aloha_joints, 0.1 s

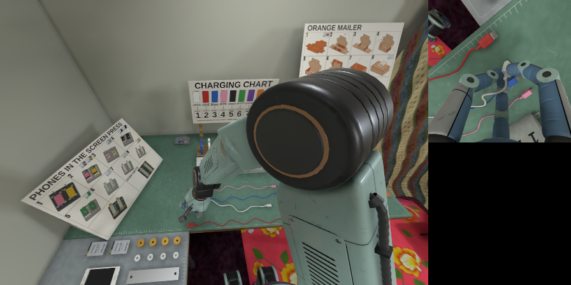R joints -30 21 127 24 17 -15, 311 256 51, 2 24 -97, 92 36 11, 4, tips 0 -2 146, 18 10 144, -2 7 149. Torso joints 244. Base. Camera 55 200 695, 70 -8 -71, -12 -99 0
[-0.532, 0.370, 2.217, 0.417, 0.295, -0.261, 0.03, 0.000, -0.002, 0.146, 0.018, 0.010, 0.144, -0.002, 0.007, 0.149, 0.244, 0.000, 0.000, 0.000]

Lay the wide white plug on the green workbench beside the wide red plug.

[-0.464, 0.385, 2.269, 1.029, 0.281, -0.906, 0.08, 0.000, 0.013, 0.137, 0.006, 0.003, 0.138, 0.019, -0.011, 0.131, 0.244, 0.000, 0.000, 0.000]
